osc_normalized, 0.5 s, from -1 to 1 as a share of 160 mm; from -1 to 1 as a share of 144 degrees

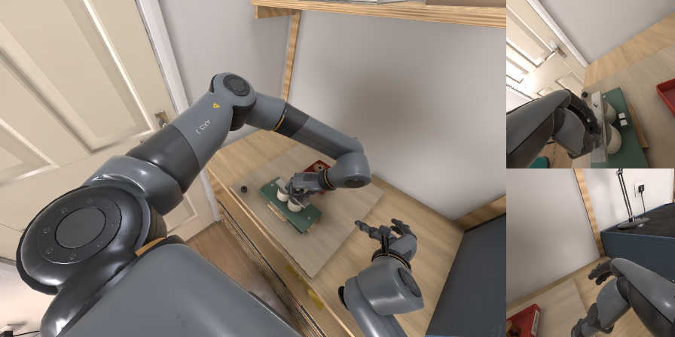R 492 -145 168, 70 41 -58, 50 -87 0, 85, tips 17 -4 124, 28 97 125, 6 97 124, -13 40 67. L 498 94 128, -2 1 -100, 7 -100 -1, 19, tips 18 -28 123, 25 -65 125, 6 -64 124, -13 -42 57. Base. Camera 117 43 640, 57 37 -73, 55 -84 0

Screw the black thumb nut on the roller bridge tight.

[0.000, 0.000, 0.000, 0.000, 0.000, 0.000, -0.76, 0.000, 0.000, 0.000, 0.000, 0.000, 0.000, 0.000, 0.000, 0.000, 0.000, 0.000, 0.000, -0.001, 0.003, 0.001, -0.004, 0.003, -0.444, 0.90, 0.000, 0.000, 0.000, 0.000, 0.000, 0.000, 0.000, 0.000, 0.000, 0.000, 0.000, 0.000, 0.000, 0.000, 0.000]
